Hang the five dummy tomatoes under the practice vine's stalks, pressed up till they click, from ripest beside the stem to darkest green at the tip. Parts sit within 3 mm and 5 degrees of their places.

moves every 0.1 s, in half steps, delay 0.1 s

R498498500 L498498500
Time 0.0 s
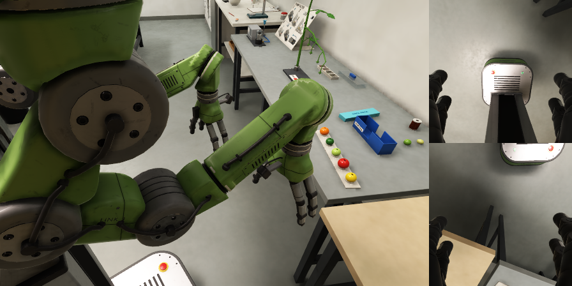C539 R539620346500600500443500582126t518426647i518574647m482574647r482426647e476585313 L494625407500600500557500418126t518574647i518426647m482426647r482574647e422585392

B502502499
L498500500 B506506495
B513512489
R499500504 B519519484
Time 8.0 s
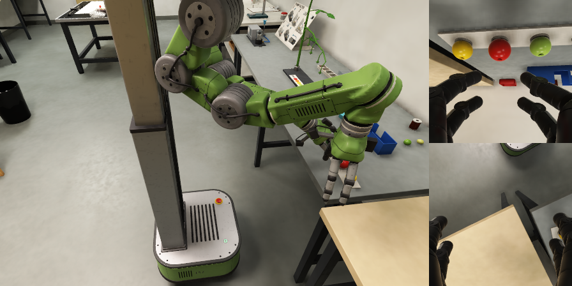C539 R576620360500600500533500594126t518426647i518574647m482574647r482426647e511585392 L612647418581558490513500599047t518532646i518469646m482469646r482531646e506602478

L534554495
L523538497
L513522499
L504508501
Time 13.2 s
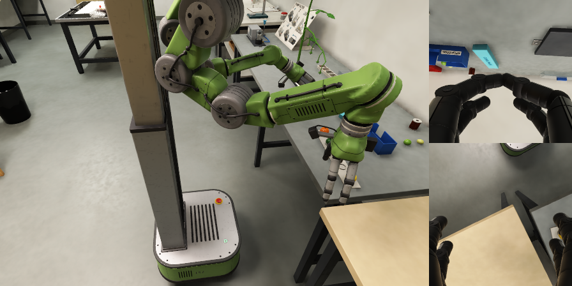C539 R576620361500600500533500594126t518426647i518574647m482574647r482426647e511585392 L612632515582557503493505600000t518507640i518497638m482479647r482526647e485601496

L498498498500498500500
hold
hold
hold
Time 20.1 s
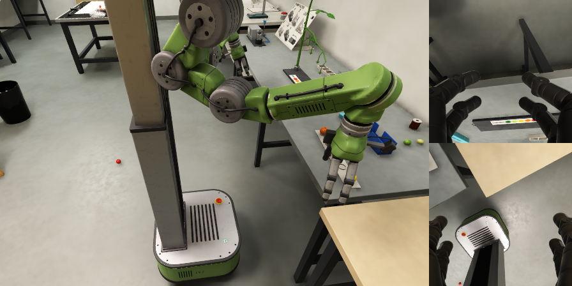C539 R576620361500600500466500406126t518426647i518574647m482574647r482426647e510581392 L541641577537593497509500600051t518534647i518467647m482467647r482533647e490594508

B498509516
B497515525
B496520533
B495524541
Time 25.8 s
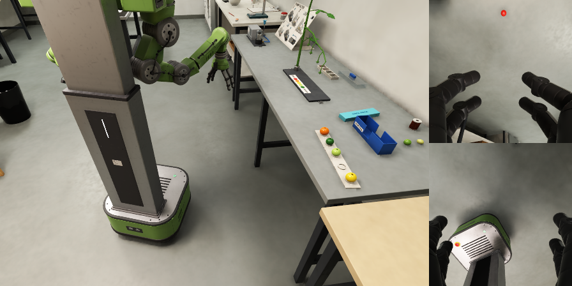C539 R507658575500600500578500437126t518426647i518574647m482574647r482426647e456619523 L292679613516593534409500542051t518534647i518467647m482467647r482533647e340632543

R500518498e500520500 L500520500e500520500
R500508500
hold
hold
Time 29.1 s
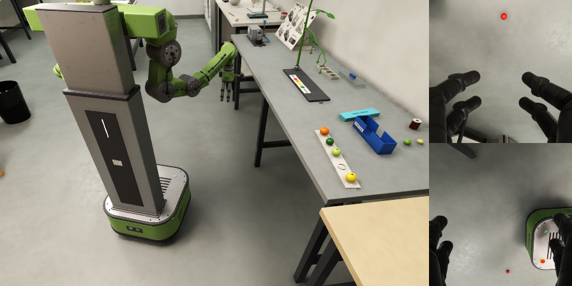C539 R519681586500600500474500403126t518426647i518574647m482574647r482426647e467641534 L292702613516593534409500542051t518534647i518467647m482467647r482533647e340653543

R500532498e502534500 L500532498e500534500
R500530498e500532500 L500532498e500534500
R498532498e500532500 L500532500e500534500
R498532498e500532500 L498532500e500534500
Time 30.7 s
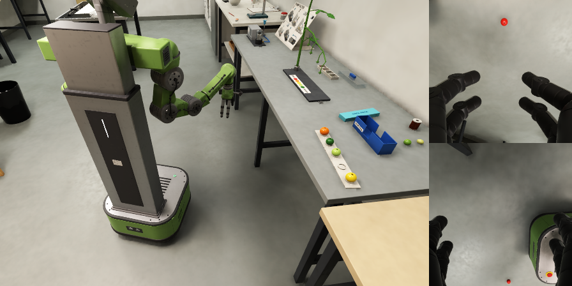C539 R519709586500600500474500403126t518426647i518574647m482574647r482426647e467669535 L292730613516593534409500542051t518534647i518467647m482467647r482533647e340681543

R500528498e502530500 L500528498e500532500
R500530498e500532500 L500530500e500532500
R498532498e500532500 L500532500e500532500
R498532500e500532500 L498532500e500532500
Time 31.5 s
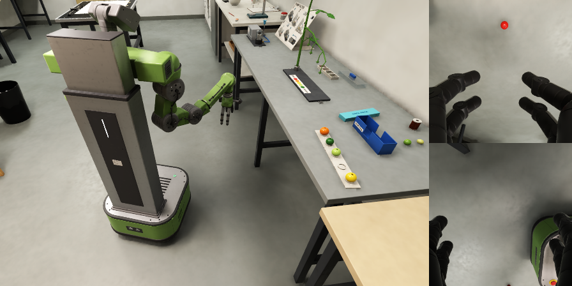C539 R519722586500600500474500403126t518426647i518574647m482574647r482426647e467682535 L292743613516593534409500542051t518534647i518467647m482467647r482533647e340694543

R500532500e500532500 L500530500e500532500
R500532500e500532500 L500530498e500532500
R498530500e500530500 L500530498e500532500
R498528498e500530500 L498530498e500532500
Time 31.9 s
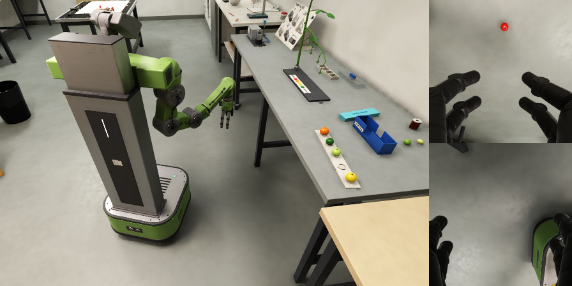C539 R519729586500600500474500403126t518426647i518574647m482574647r482426647e467689535 L292750613516593534409500542051t518534647i518467647m482467647r482533647e340701543

R500528498e500530500 L500530500e498532502
R500530498e502530502 L500530500e498532502
R500532500e502532502 L500532500e500530500
R500530500e500532500 L500530498e500530500
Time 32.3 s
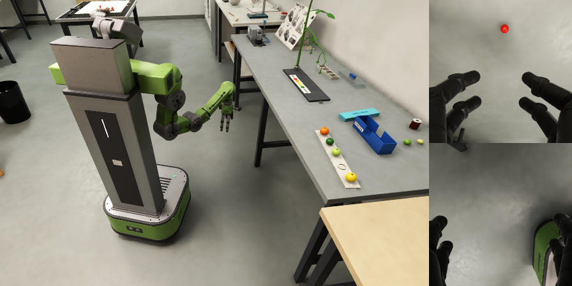C539 R519735586500600500474500403126t518426647i518574647m482574647r482426647e467695535 L292756613516593534409500542051t518534647i518467647m482467647r482533647e340707543

R500528500e500530500 L500528498e500530500
R498530498e500530500 L500530500e500530500
R498528498e500530500 L500528500e500530500
R500528498e502530500 L500528500e500530500
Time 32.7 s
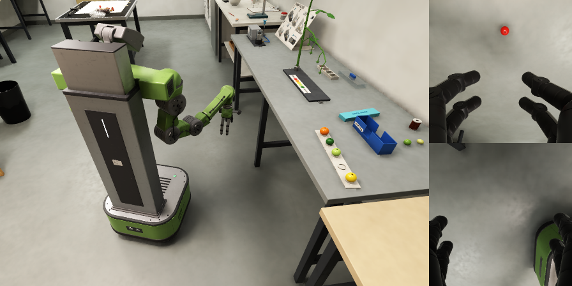C539 R519742586500600500474500403126t518426647i518574647m482574647r482426647e467702535 L292763613516593534409500542051t518534647i518467647m482467647r482533647e340714543

R500528500e502530502 L498528498e500530500
R500530500e502530500 L500530498e500530500
R500528500e500528500 L500528500e498530502
R500528498e500528500 L500528500e498530502
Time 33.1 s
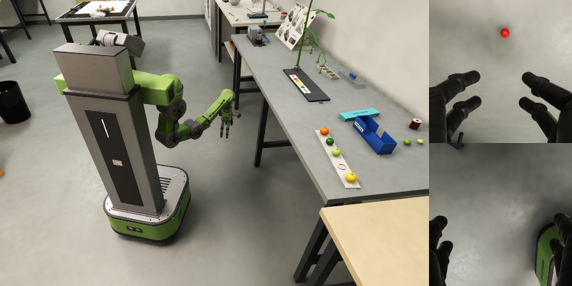C539 R519748586500600500474500403126t518426647i518574647m482574647r482426647e467708535 L292769613516593534409500542051t518534647i518467647m482467647r482533647e340720543

R500530498e500530500 L500530500e498530500
R500528498e500530500 L500530498e500530500
R500528500e500530500 L500528498e500530500
R498528500e500530500 L500528498e498530500
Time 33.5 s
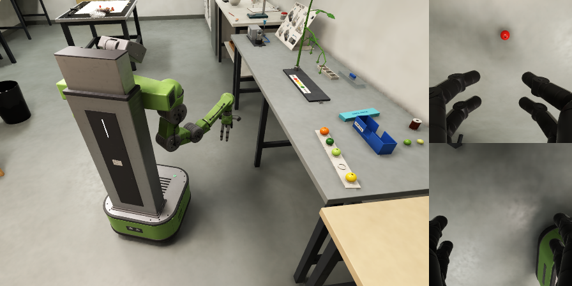C539 R519754586500600500474500403126t518426647i518574647m482574647r482426647e467714535 L292775613516593534409500542051t518534647i518467647m482467647r482533647e340726543

R498528500e502530502 L500528500e498528502
R500526498e502528502 L500526500e498528502
R500522498e502524502 L500522500e498526502
R500516498e502518502 L500516500e498522502
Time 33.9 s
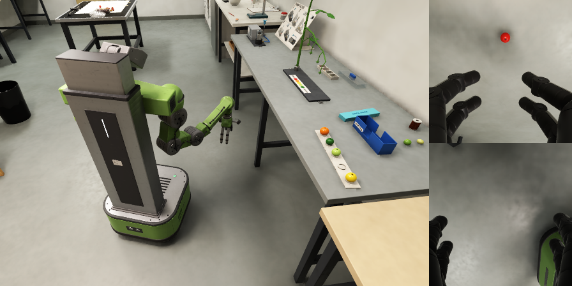C539 R519760586500600500474500403126t518426647i518574647m482574647r482426647e467720535 L292781613516593534409500542051t518534647i518467647m482467647r482533647e340732543

R500508500e502512502 L498508500e498514502
hold
L500500498
hold
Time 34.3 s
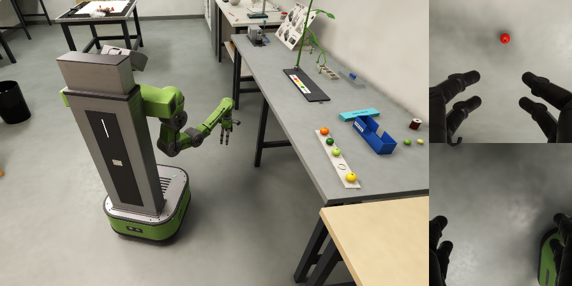C539 R519761586500600500474500403126t518426647i518574647m482574647r482426647e467723535 L292783613516593534409500542051t518534647i518467647m482467647r482533647e340735543

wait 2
R498502500 L500502500
R498512498e500512500 L500512500e500512500
R500528498e500528500 L500526500e500528500
R500542498e502540500 L500542498e500540500
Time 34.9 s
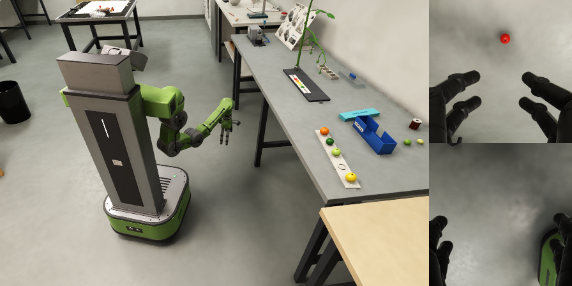C539 R519762586500600500474500403126t518426647i518574647m482574647r482426647e467724535 L292784613516593534409500542051t518534647i518467647m482467647r482533647e340736543

R500550500e500548500 L500552498e500546500
R500554500e500552500 L500554498e500548500
R500550500e500550500 L498550500e500548500
R500544500e500546500 L498542500e500546500
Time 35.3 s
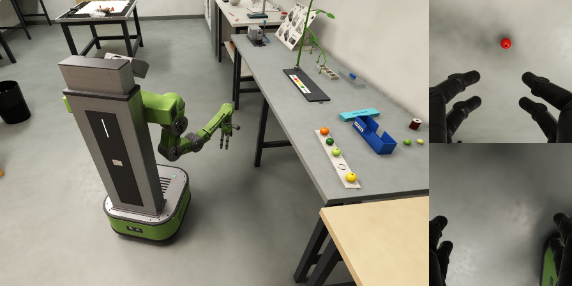C539 R519772586500600500474500403126t518426647i518574647m482574647r482426647e467734535 L292794613516593534409500542051t518534647i518467647m482467647r482533647e340745543

R500544498e500546500 L500542500e500546500
R500544498e500546500 L500544500e500546500
R500544500e500546500 L500546500e500546500
R498544500e500546500 L500544500e500546500
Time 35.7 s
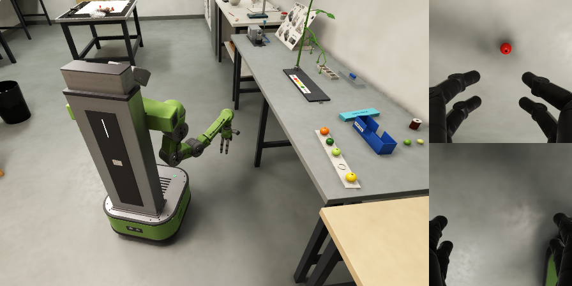C539 R519782586500600500474500403126t518426647i518574647m482574647r482426647e467743535 L292803613516593534409500542051t518534647i518467647m482467647r482533647e340755543

R498540500e500542500 L500540500e500544500
R500532500e502534502 L500532500e500540500
R500516500e502520502 L500518500e500526500
R500504498
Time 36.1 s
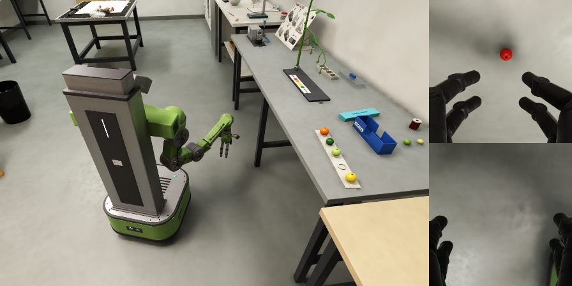C539 R519791586500600500474500403126t518426647i518574647m482574647r482426647e467752535 L292812613516593534409500542051t518534647i518467647m482467647r482533647e340764543

hold
hold
hold
R500500500 Li500501500m500501500r500499500
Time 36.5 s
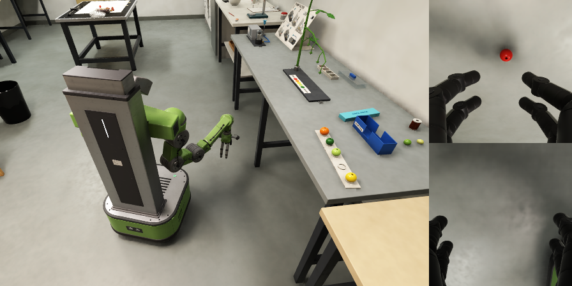C539 R519791586500600500474500403126t518426647i518574647m482574647r482426647e467753535 L292813613516593534409500542051t518534647i518467647m482467647r482533647e340765543

L500510500505498497500t500498499i500504499m500503499r500497499
L500524502511496496500t500493499i500510498m500510498r500490498
L501544506522492495500t500498500i500503500m500503500r500497500
L502558509528488492500t500494500i500508499m500508499r500492499
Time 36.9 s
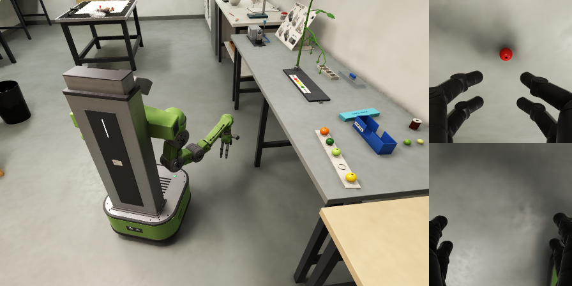C539 R519791586500600500474500403126t518426647i518574647m482574647r482426647e467753535 L292816614517591539408500540042t518530646i518472646m482472646r482528646e341767542

L502568509533486489500t500502501i500496501m500496501r500504501
L502570511535486489500
L501572513537486490500i500494501
L501572513535486489500
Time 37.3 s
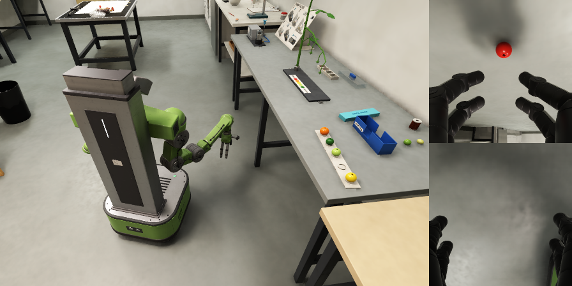C539 R519791586500600500474500403126t518426647i518574647m482574647r482426647e467753535 L293830617519578560405499532043t518530647i518471647m482471646r482529646e345773538

L504568509533486489500
L502558509530486492500
L501542506522488495500
L499526504513492497500
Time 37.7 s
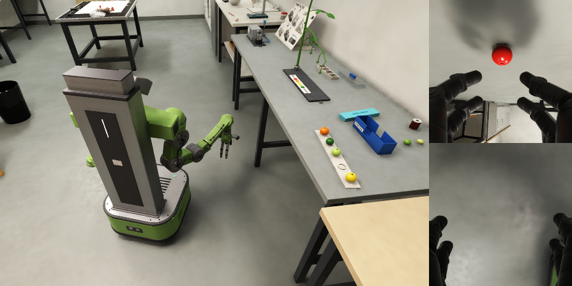C539 R519791586500600500474500403126t518426647i518574647m482574647r482426647e467753535 L293842620518561577403500523046t518531647i518469647m482469646r482531646e346778537

L500512500
hold
L500500500
hold
L500500502
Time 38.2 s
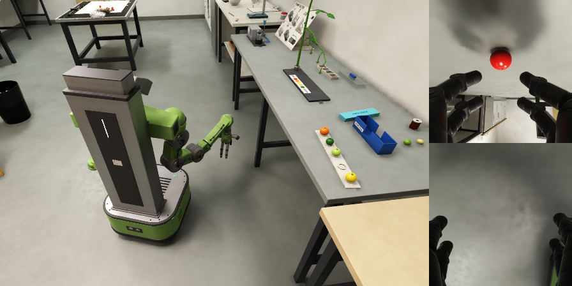C539 R519791586500600500474500403126t518426647i518574647m482574647r482426647e467753535 L293845620517558580402500520046t518531647i518469647m482469646r482531646e346779537

L503506507
L505514515502500500500
L506526528
L508534539
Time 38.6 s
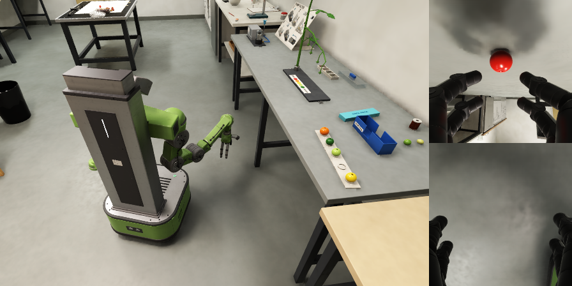C539 R519791586500600500474500403126t518426647i518574647m482574647r482426647e467753535 L293847622517557580402500520046t518531647i518469647m482469646r482531646e345779538

L509536541
L508534537
L505524526
L505516515
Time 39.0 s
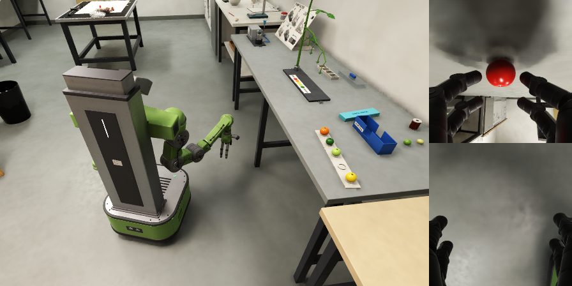C539 R519791586500600500474500403126t518426647i518574647m482574647r482426647e467753535 L295855630517557580402500521046t518531647i518469647m482469646r482531646e340781542

L503506507
hold
hold
hold
L498498500t500497500i500503500m500502500r500497500
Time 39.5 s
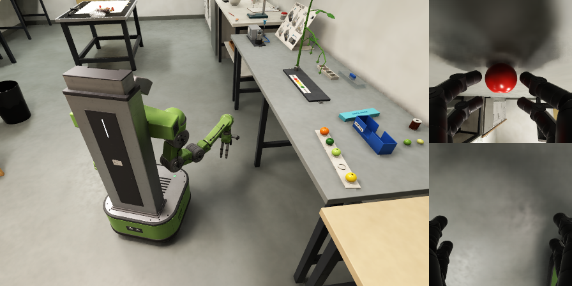C539 R519791586500600500474500403126t518426647i518574647m482574647r482426647e467753535 L295856632517557580402500520046t518531647i518469647m482469646r482531646e339781543

L498496500t500491500i500509500m500508500r500492500
Lt500487500i500512500m500512500r500488500
L500498498500500498500t500487500i500512500m500512500r500488500
Lt500498499i500502499
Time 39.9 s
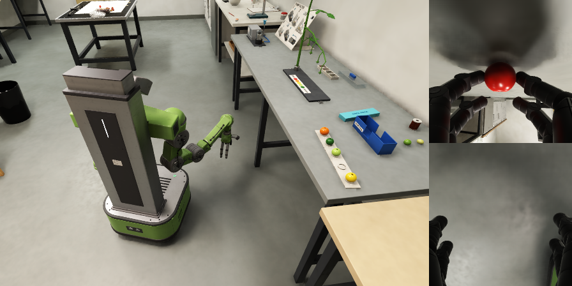C539 R519791586500600500474500403126t518426647i518574647m482574647r482426647e467753535 L295855632517557580402500520034t518524648i518474648m482477647r482523647e339781543

Lt500488495i500520493m500512495r500487495
Lt500477489i500536483m500525487r500475487
Lt500468484i500545475m500533479r500467479
Lm500525485r500476485
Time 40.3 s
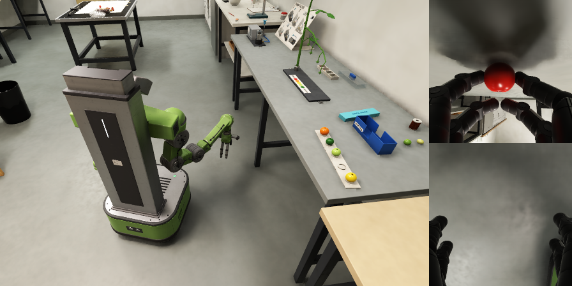C539 R519791586500600500474500403126t518426647i518574647m482574647r482426647e467753535 L295856631517557580402500520032t518522647i518475647m482494640r482505640e339781543

Lt500468485i500547475m500523487r500478487
hold
Li500547474m500522487
Lm500498503r500501503
Lm500485506r500515506
Lm500484506
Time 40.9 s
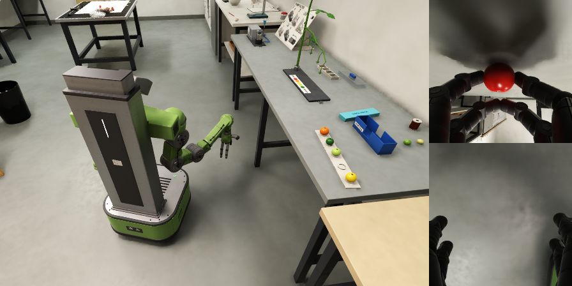C539 R519791586500600500474500403126t518426647i518574647m482574647r482426647e467753535 L295856631517557580402500520031t518521646i518475647m482494642r482506642e339781543

Lr500513503
Lr500511501
hold
hold
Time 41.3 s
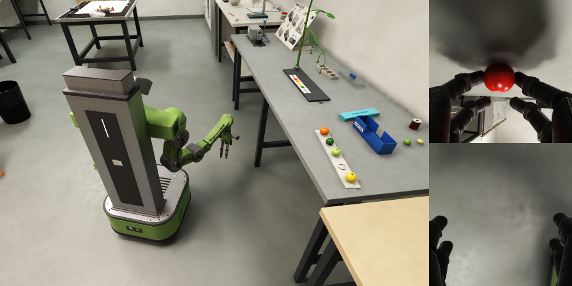C539 R519791586500600500474500403126t518426647i518574647m482574647r482426647e467753535 L295856631517557580402500520031t518521646i518475647m482480647r482522646e339781543

hold
hold
hold
L500488500
L500472500
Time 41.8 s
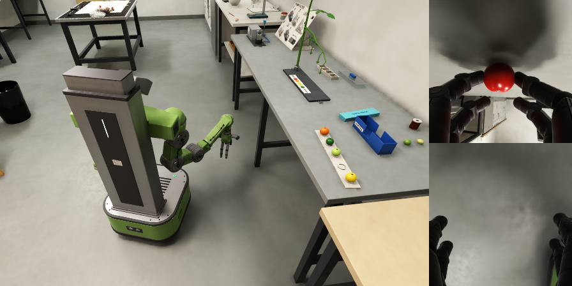C539 R519791586500600500474500403126t518426647i518574647m482574647r482426647e467753535 L295855631517557580402501520031t518521646i518475647m482479647r482526646e339781543

L500450500
L500432500
L500428500
L500434502
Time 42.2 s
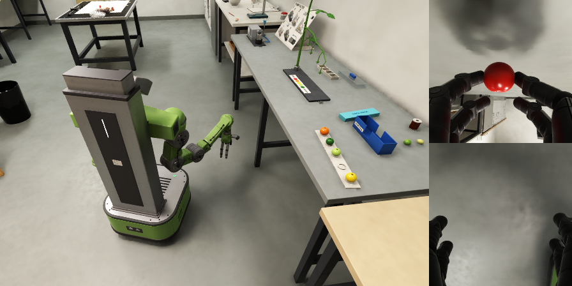C539 R519791586500600500474500403126t518426647i518574647m482574647r482426647e467753535 L295844631517557580402500520031t518521646i518475647m482479647r482526646e342780540

L500454500
L500470500
hold
L500494502
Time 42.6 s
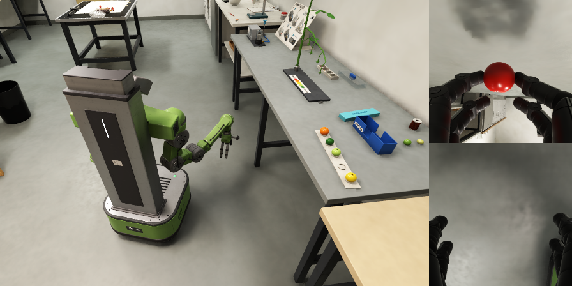C539 R519791586500600500474500403126t518426647i518574647m482574647r482426647e467753535 L295836631517557580402500520031t518521646i518475647m482479647r482526646e345778538

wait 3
R500496500 L500496500
R500490500 L500488500e500490500
R500482500 L500482500e500482500
R500476500e500476500 L500476500e500472500
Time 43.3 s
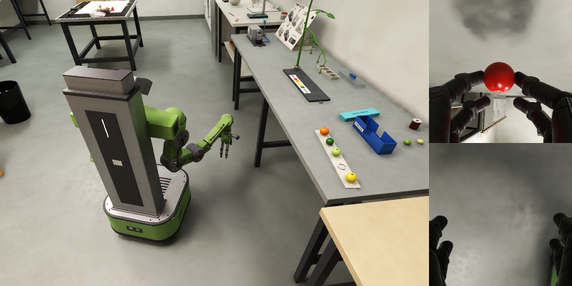C539 R519790586500600500474500403126t518426647i518574647m482574647r482426647e467752535 L295835632517557580402500520031t518521646i518475647m482479647r482526646e345777538

R500470500e502472502 L500472498e500468500
R500462498e500464500 L500462500e500462500
R500456498e500456500 L500456500e500458500
R498452500e500450500 L500450500e500450500
